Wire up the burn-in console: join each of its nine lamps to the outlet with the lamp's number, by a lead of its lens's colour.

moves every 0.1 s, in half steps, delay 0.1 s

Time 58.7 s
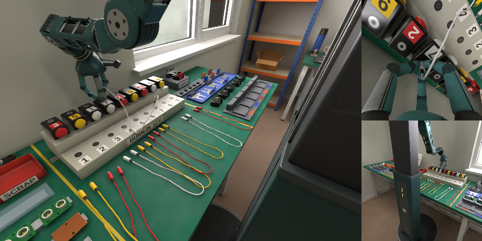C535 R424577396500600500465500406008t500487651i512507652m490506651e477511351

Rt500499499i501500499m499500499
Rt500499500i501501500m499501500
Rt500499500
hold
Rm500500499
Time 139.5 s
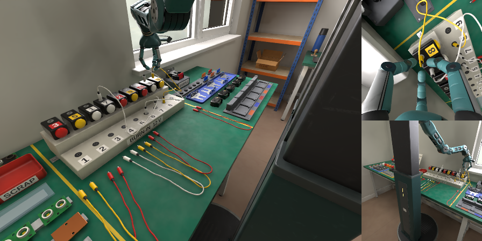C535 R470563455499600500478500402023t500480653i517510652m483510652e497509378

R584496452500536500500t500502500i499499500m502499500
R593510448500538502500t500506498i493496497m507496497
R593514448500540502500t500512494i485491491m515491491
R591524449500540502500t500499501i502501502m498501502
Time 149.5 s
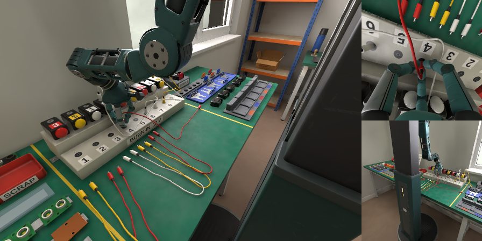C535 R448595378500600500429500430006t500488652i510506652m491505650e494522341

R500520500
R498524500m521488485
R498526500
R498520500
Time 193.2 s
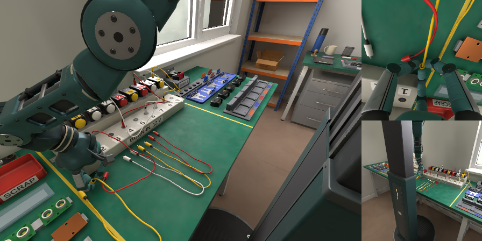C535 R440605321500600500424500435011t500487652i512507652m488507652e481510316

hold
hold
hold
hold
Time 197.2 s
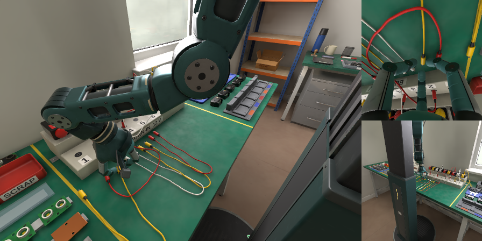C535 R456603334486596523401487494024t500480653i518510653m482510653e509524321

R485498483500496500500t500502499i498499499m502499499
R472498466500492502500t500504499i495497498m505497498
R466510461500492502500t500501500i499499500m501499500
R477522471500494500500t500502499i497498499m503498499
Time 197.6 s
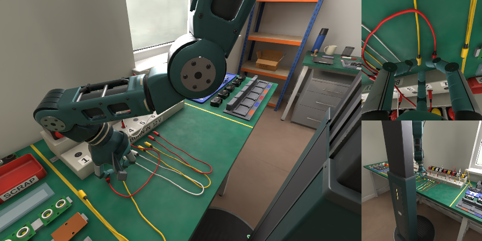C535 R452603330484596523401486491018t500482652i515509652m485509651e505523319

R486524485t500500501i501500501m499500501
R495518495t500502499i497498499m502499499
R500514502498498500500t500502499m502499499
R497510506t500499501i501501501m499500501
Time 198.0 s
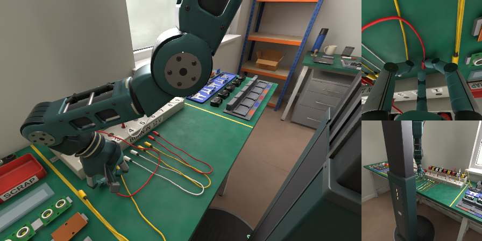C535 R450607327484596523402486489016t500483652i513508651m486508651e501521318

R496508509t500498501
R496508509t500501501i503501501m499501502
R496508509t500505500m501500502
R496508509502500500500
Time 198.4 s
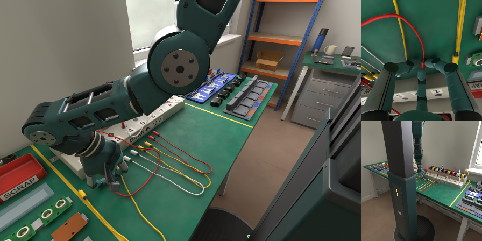C535 R449607327483596522402486488015t500483653i516509652m489506650e500521319

R499508508506500503500t500504500m499500503
R501508504507500505500m498501504
R502506502t500502499i496498499m496502503
R502504502500500498500t500502498i495497498m496502502
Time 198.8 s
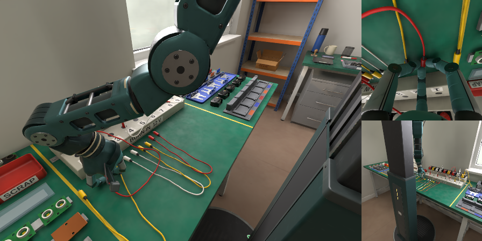C535 R448607329480595526402483488008t500488652i516509652m494503649e501521318

R499500506491500492500t500503498i495497498m498501501
R497496508481500484500t500502499
R496494509475500481500
R497492508475500481500t500501500
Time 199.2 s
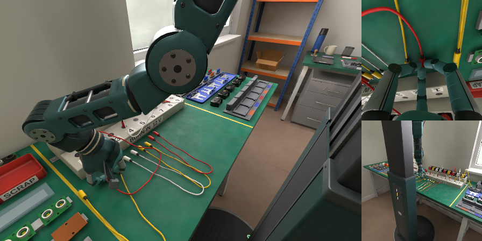C535 R448607329487598517401489489004t500491651i512507651m492504650e496519320

R497490506475500481500
R495490505477500484500t500498502i501501502m497501503
R497494504486500489500i499500502m498501503
hold
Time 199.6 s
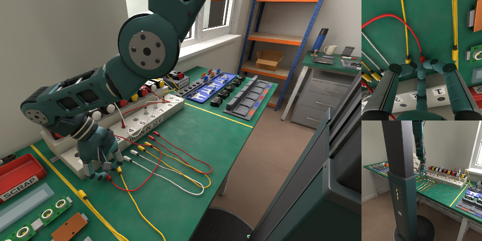C535 R447605330499600501401499490007t500490652i512507652m491505652e487514324

Rt500502499i498499499m503498499
R500498500500500500500t500500499i498499500m501500500
hold
R500498502500500502500t500496500i502501500m496502500
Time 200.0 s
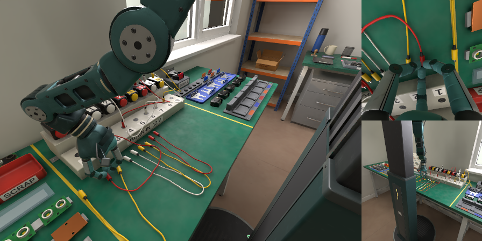C535 R448605330500600500401500490005t500490652i510506652m491505652e487514325

R497490504502500513500t500493501i506503500m493504500
R497478508504498523500
R498468510505496529500m496502500
R498462510506494534500
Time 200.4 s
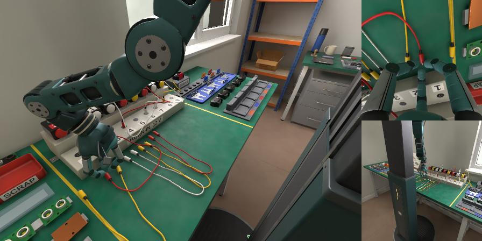C535 R446602331489599501401490489017t500483653i515508652m485508652e499521324

R499466508504496531500
R499482506503498519500
hold
hold
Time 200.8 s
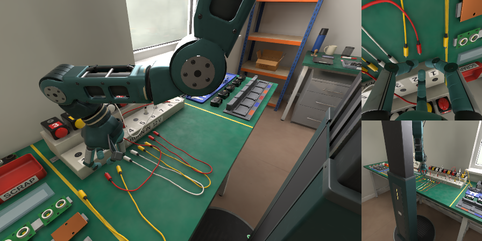C535 R446596332473596503405474486019t500482653i516509652m485509652e509524323

hold
hold
R506516487511494494500
R513534476522490490500
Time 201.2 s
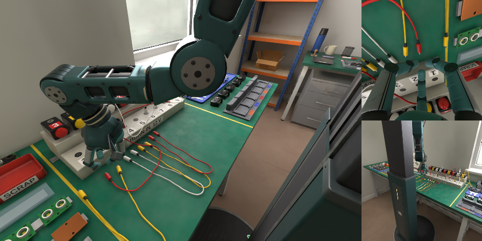C535 R446597332473596504405474486019t500482653i516509652m485509652e509524323

R514544470527488487500
R513542472525488488500
R509532483516492493500
R505522495
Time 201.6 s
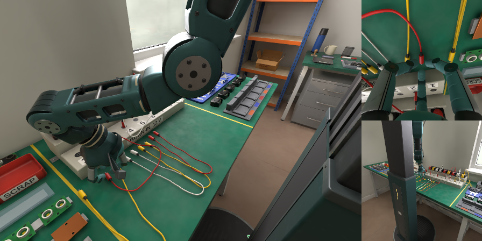C535 R449605327480596519405485474019t500482653i516509652m485509652e504522318

R500512502
R497508506
R495506507
R495506507t500503500i498499500m501499501
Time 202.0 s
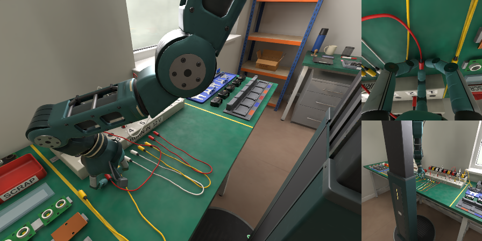C535 R449608328480596520405486473018t500482653i516509652m485509652e502522318

R495504505t500506500i496498500m503498501
R495502503502500500500i496498500m499501501
R497502504504500503500t500501499i495497500
R498502502505500505500t500504498i496498498m503498499
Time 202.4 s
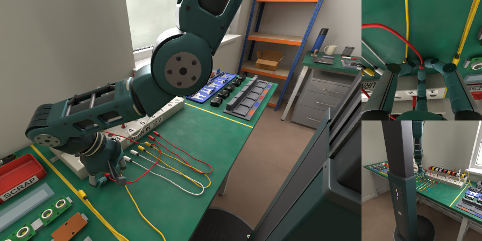C535 R448608328480596521405486473014t500486653i513508653m486508652e502521318

R498500502505500505500t500504498i496498497m506497498
R500498502500500500500
R500494502491500492500i498499499
R497492504482500485500m503498498
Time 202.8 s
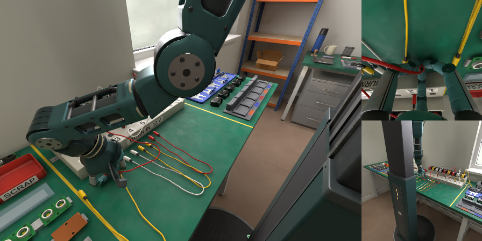C535 R447608329478595523405484473010t500488652i511506652m487508652e502522318

R493490505479500480500i498500499m504498498
R493492507478500478500t500503499i497498499
R493492505478500478500
R495492505480500478500
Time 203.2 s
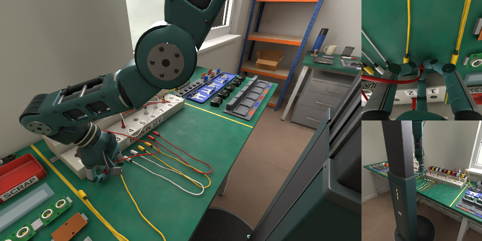C535 R447606329490599509404493474010t500488652i511507652m488507652e494518321

R497492504488500486500
R500496502495500495500
hold
hold
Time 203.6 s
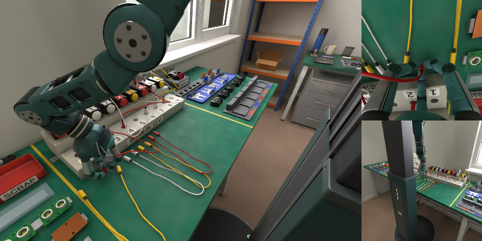C535 R446605330500600499403500475009t500488652i511506652m488507652e486514323

hold
R500502500512500510500
R500504500522500522500
R504504501528500527500
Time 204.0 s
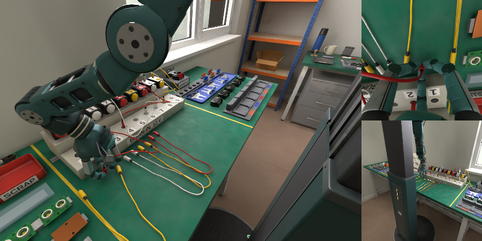C535 R446605330496600505403497475009t500488652i511506652m488507652e492517322

R504502501528500527500
R502508500517500517500
R500512500507500507500
R505512493
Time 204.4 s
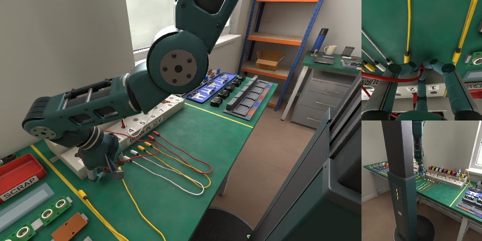C535 R446606330481596519405486473009t500488652i511506652m488507652e500521319

R513508486t500502499i498499499m503498499
R512504488t500501500i499500500m501499500
Rt500499500i501500500m499500500
Rt500499500m499501500
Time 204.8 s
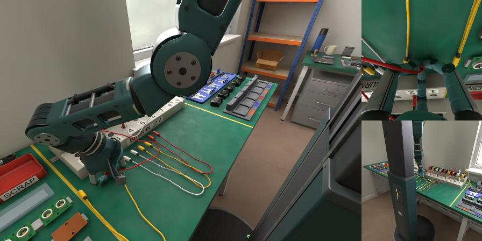C535 R448608329480596520405486473011t500488653i512507653m487507652e502522318

R500500500t500498500i501501500m498501500
Rt500498500i502501500m498501500
Rt500494500i504502500m496503500
Ri504502500
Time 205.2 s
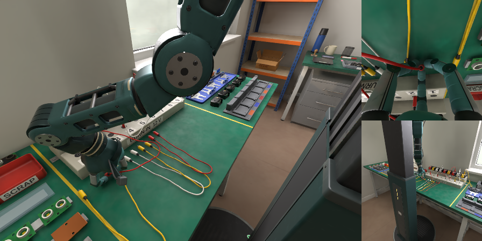C535 R448608329481596520405486473015t500485653i514508653m485509652e502522318

Rm498501500
hold
R500500500
R505500495
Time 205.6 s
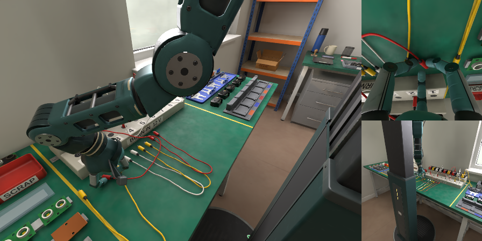C535 R448608328481596520405486473023t500480653i517510653m482510652e502522319

R510498490
R510480490
R505466495
R500472500
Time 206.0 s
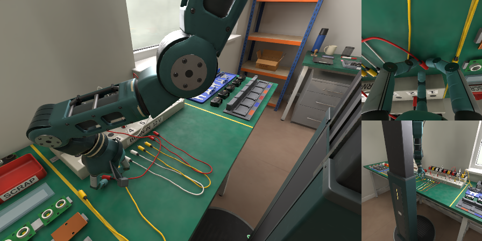C535 R450605327480596520405486473023t500480653i517510653m482510652e505523318

hold
hold
R500500500
hold
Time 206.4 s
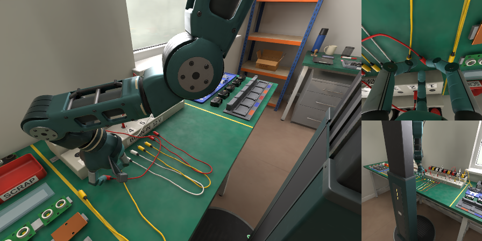C535 R450603327481596520405486473023t500480653i517510653m482510652e506523318

hold
R502482502487494506500t500497500i503501500m498501501
R501464504475488514500t500492500i507504500m493504501
R503454505470486519500t500489500i510505500m491505500
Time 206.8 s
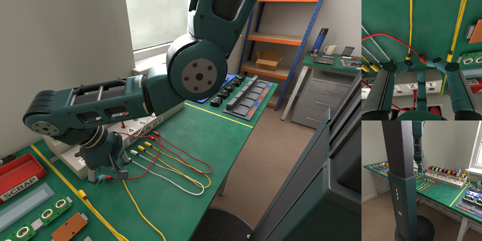C535 R449600327478597514406482472026t500479653i518511653m481511652e508523319

R503456505472486517500t500499500i501501500m499501500
R502472502484490511500t500498500i503502500m497502500
R498490500493496505500t500493500i506504500m494504500
Rt500486500i512507500m488507500
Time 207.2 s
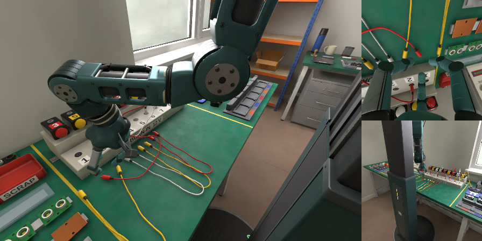C535 R450593327467594496411468468042t500470653i525515653m474515653e518526322

Rt500483500i515509500m485508500
R500500500t500483500i516509500m484509500
Rt500483500i516509500m484509500
Rt500483500i516509500m484509500
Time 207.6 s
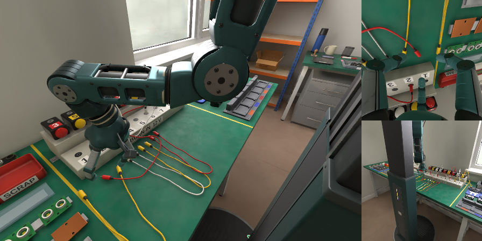C535 R449593327468594496411468469085t500449653i544525653m456525653e518526322

Rt500483500i516509500m484509500
Rt500484499i515508499m486508499
hold
hold
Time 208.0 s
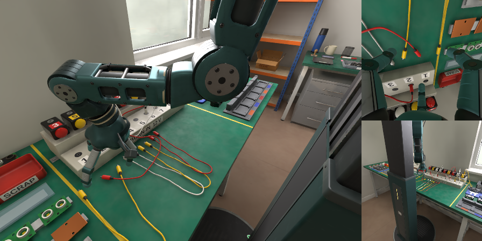C535 R449593327468595496411468469125t500429652i561535653m439535653e518526322

Rm498501500
hold
hold
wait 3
R500496500500500502500
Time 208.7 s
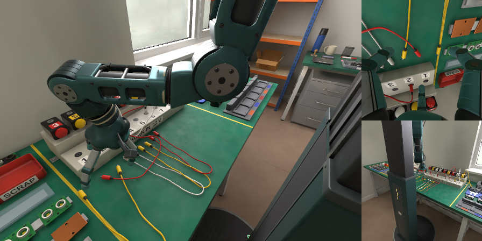C535 R449593327468595496411468469129t500427652i563536652m437536652e518526322

R502472500500496512500
R504450501500494522500
R504458501499496518500
R502480500
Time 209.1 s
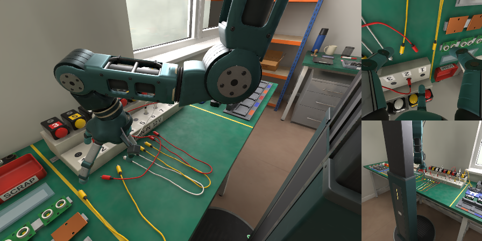C535 R450586327458591495415459466129t500427652i563536652m437536652e525527322

R498496500500500502500
Rt500505500i497498500m502499500
Rt500510500i492495500m507496500
Rt500513500i489493500m510494500
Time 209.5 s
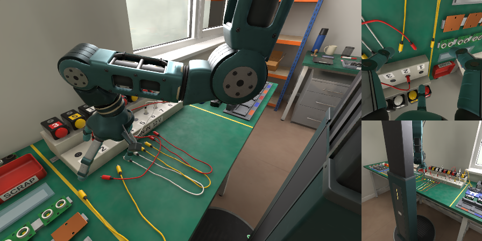C535 R449586327457590495416458466121t500432652i560534652m439535652e525527322

R502500500i489494500m510494500
Ri489494500m510494500
Rt500503500i489494500m511494500
Rt500504500i489494500m510494500
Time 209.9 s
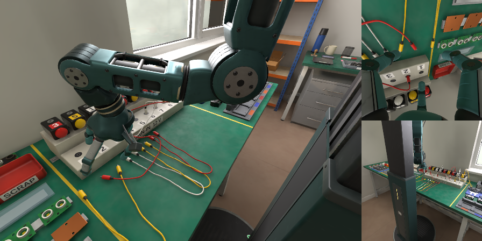C535 R450586327457590495416458466094t500441652i546527652m453527652e525527322

Rt500507500i489494500m510494500
Rt500509500i490494500m510494500
Rt500509500i490494500m510494500
Rt500512500i490494500m510494500
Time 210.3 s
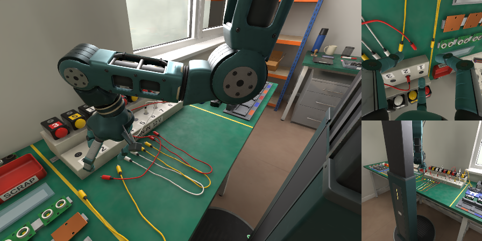C535 R450586327457590495416458466069t500451652i534519652m465520653e525527322

Rt500512500i490494500m510494500
Rt500512500i490494500m510494500
Rt500511500i490494500m511494500
Rt500511500i491495500m511494500
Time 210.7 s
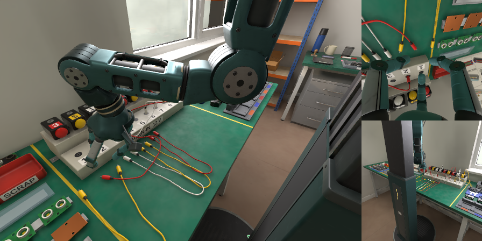C535 R450586327457590495416458466044t500465652i523513652m475514653e525527322

Rt500511500i496498500m505497500
Rt500511500i497498500m505497500
Rt500501500i497498499m504498499
Rt500501499i494496498m506496498
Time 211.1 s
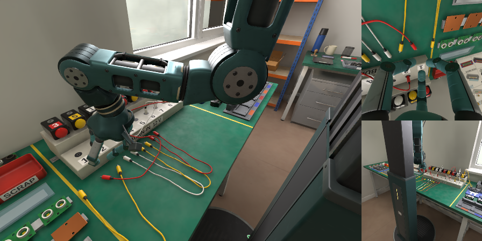C535 R450586327457590495416458466022t500478652i516509652m484509653e525527322

Rt500504500i499500500m501500500
Rt500504499i498499499m502499499
Rt500503499i499499499m502499499
Rt500502501i502501501m498501501
Rt500501500i498499500m502499499
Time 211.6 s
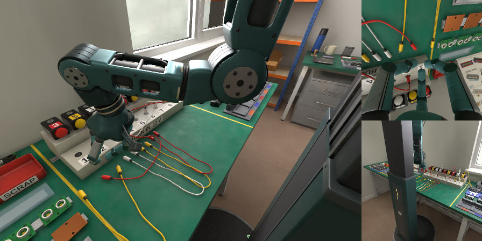C535 R450586327457590495416458466016t500482652i514508652m487508652e525527322

hold
Rt500500501i502501501m498501501
Rt500500501
hold
hold
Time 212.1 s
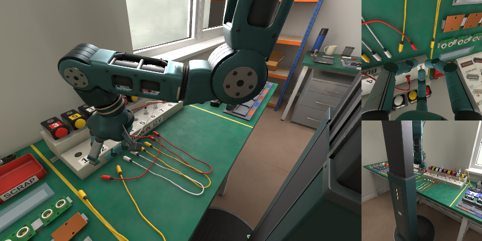C535 R450586327457590495416458466018t500482653i515509652m485508652e525527322

R493514507503502494500
R485528514504504487500
R479534516505506483500
R479536516506506481500
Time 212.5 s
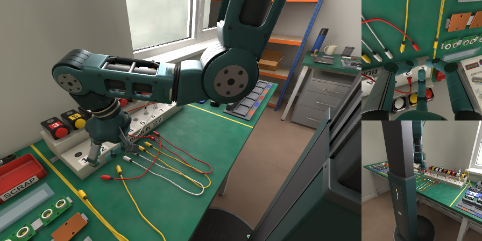C535 R447590329464593498412465468019t500482653i515509652m485509653e519526322

R479536514504504478500
R483532513504504476500
R490518510503502484500
hold
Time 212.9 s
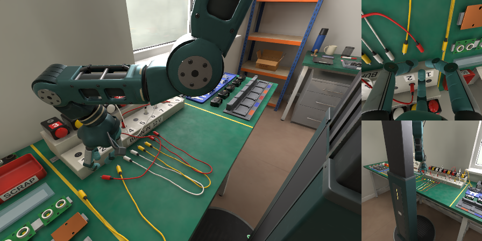C535 R444597332477597501407479469019t500482653i515509652m485509653e506523323

R500500500
hold
R502500498500498500500
R505504495504488501500
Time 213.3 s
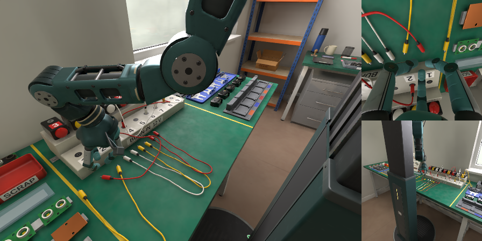C535 R444597332477597501407479469019t500482653i515509652m485509653e505523323

R508510491508476501500
R510512490512470502500
R510512488512468502500
R512512488512468502500
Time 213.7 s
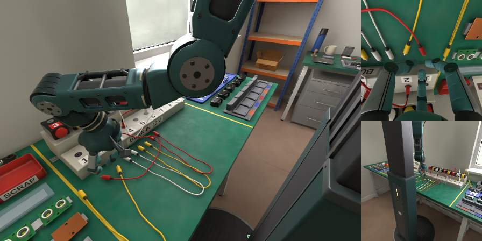C535 R446599330476597503415481450019t500482653i515509652m485509653e509524321

R510512488510468502500
R512512490510468502500
R510514492510470502500
R508524491508474501500
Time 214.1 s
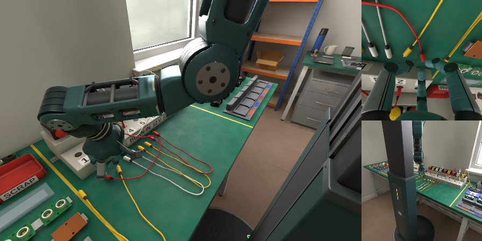C535 R448601328474596505429484431019t500482653i515509652m485509653e514525320

R505530493506480501500
R503528496504490501500
R500520500
R496512501
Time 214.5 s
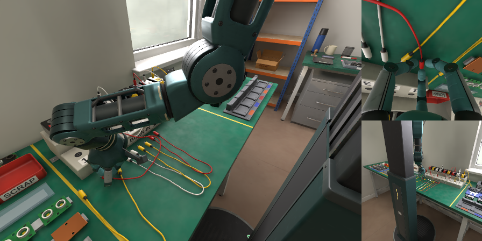C535 R449606327473596505436486425019t500482653i515509652m485509653e515525319

R494508501500500500500
R494510501
R491506503t500503500i498499500m502499500
R493504503500500500500t500505500i496497500m504498500
